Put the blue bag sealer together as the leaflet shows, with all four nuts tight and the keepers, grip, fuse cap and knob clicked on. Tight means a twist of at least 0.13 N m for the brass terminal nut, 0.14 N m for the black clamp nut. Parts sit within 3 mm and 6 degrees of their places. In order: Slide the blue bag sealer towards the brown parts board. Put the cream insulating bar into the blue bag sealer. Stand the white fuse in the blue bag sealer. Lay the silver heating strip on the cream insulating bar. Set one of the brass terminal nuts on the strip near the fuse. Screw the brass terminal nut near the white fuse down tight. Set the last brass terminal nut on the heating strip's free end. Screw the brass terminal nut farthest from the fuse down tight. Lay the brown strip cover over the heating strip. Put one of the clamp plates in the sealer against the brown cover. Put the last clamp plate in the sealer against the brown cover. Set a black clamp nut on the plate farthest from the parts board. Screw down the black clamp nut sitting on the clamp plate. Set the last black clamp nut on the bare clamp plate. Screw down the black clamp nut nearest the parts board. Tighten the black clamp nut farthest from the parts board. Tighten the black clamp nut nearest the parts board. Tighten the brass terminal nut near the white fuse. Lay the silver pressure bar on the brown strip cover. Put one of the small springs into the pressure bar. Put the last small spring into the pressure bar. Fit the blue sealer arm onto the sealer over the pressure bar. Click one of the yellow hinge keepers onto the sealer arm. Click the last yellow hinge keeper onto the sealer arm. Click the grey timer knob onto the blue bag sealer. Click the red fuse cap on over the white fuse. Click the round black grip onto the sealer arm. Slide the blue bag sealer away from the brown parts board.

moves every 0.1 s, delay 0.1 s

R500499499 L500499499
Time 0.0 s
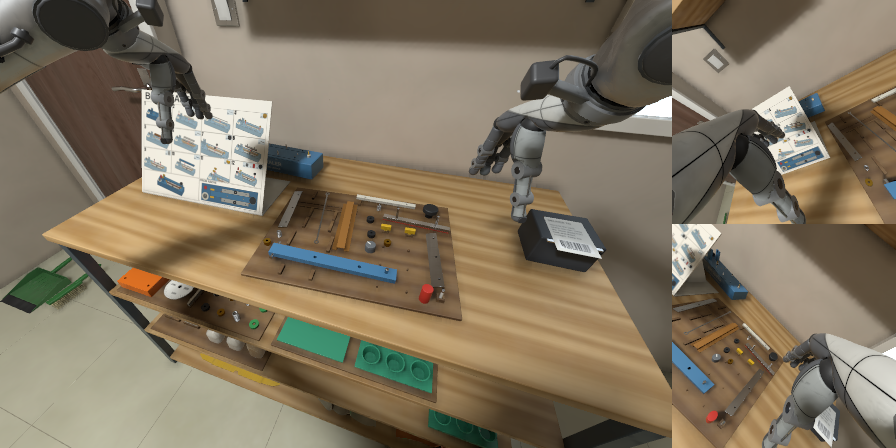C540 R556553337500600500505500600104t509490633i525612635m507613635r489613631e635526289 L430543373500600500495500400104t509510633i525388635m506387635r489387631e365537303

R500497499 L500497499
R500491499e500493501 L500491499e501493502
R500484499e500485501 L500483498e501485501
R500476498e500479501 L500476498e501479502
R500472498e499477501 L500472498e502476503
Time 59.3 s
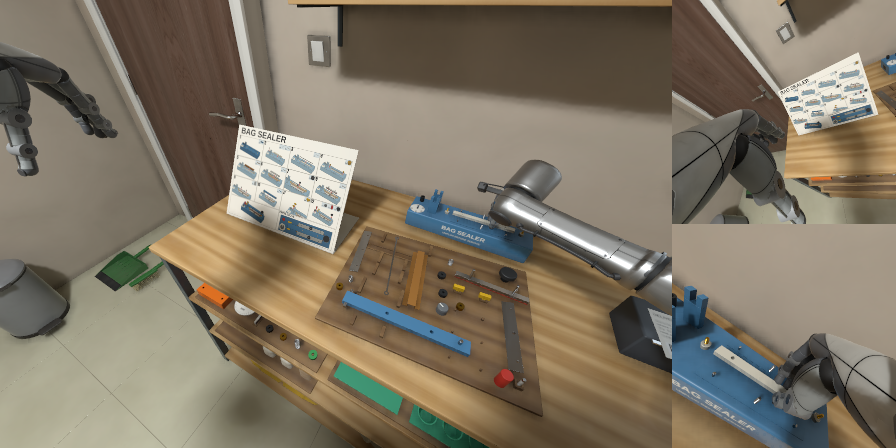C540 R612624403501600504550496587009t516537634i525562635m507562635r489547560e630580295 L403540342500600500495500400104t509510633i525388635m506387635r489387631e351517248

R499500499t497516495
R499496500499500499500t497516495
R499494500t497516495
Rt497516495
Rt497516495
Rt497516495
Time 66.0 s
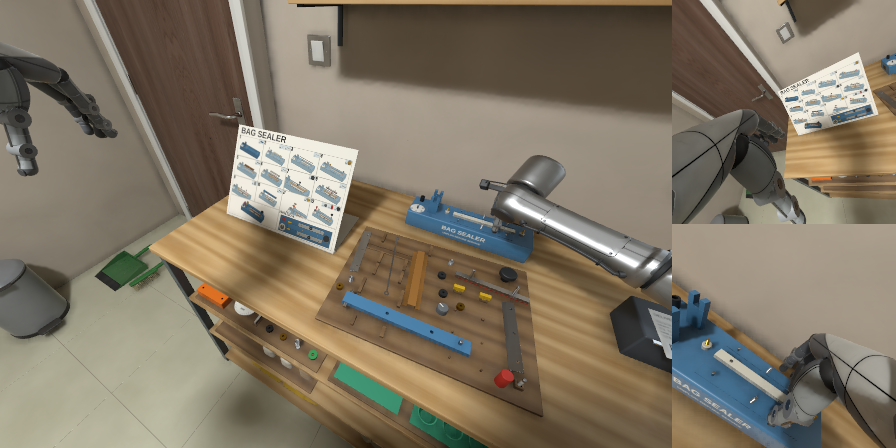C540 R612621402503600503548496588055t511503636i521602637m506547599r489543571e631579294 L403540342500600500495500400104t509510633i525388635m506387635r489387631e351516248

hold
Rm500500496
hold
R499499496500497500500t501505501i500497501m500501498e503496498
R497498490500493500500t501509501i500494501
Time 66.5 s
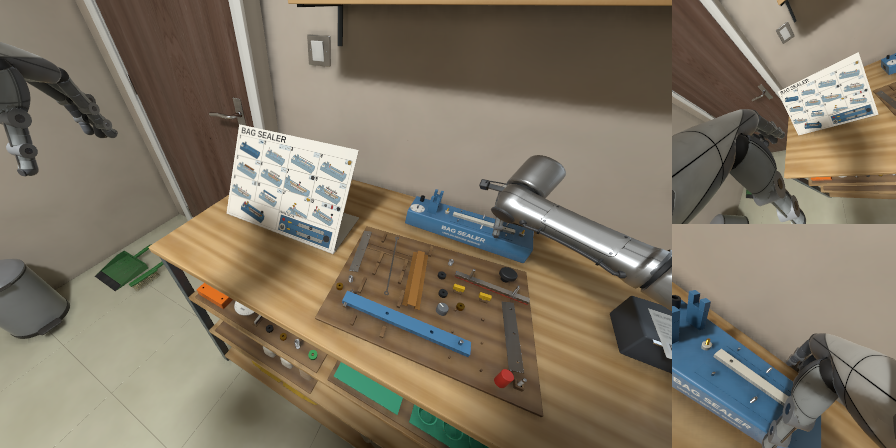C540 R612621402503600503547496588071t509490633i516610635m507547581r489543572e632578294 L403540342500600500495500400104t509510633i525388635m506387635r489387631e351517248

R496497481501487500500t502511500i500491500
R493498472501480501500t502510500i500490500
R491499465501474501500t502509498i500491498
R490500461501471501500t502509495i500491495
R490500459501470501500t503510492i500491492
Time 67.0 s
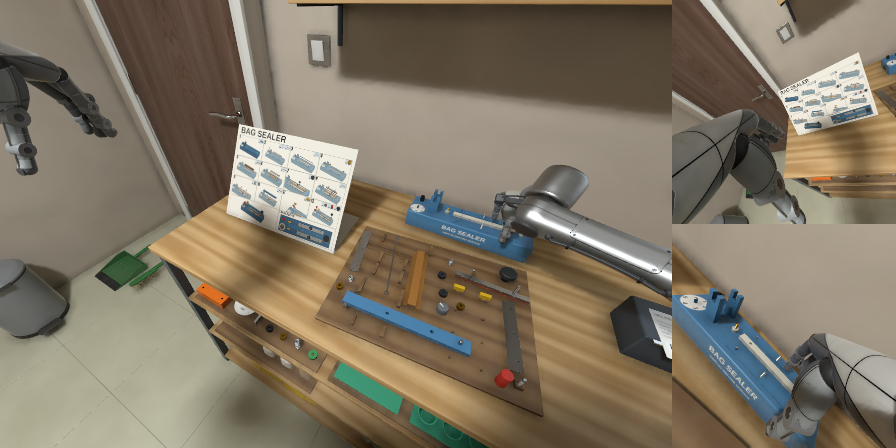C540 R608621390502600506516494598047t512507633i516594635m507547581r489543572e642573278 L403540342500600500495500400104t509510633i525388635m506387635r489387631e351517248

R489501459501470501500t503509490i500491490
R489501459502470501500t502509493i500491493
R489501460502470502500t502509497i501491497
R489501459501469501500t501508499i501491499
R489501460501469501500t501505500i501490500
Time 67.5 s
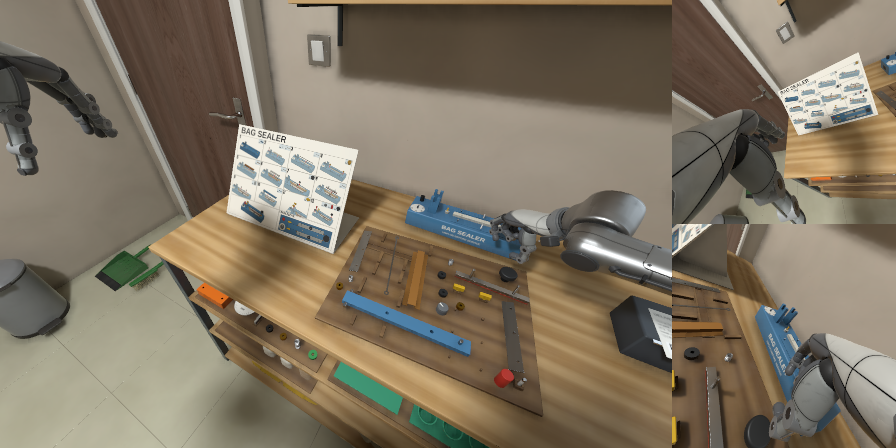C540 R602622369498600509464491593023t515523622i517578624m507547581r489543572e651560261 L403540342500600500495500400104t509510633i525388635m506387635r489387631e351517248

R489501460501470500500i500495500
R489501460501470500500t500503500i500495500
R489502459501470500500t500503500
R489502459502470500500t501504500
R489502460502469500500t501505500i500498500
